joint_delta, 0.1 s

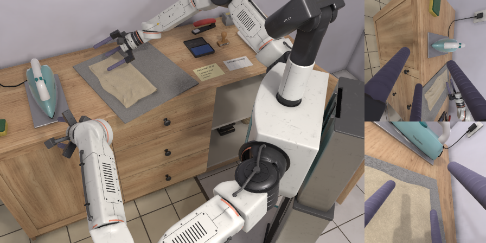R joints 121 34 14 77 81 -34 -28, 852 -313 894, 74 51 -43, 38 22 90, 112. L joints 80 63 105 117 44 61 110, 700 182 978, 72 -34 -61, 55 -26 79, 81. Torso joints 646. Camera 101 748 1855, 22 -63 -74, -94 -35 2

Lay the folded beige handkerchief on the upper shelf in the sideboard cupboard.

R471485488437440384593500
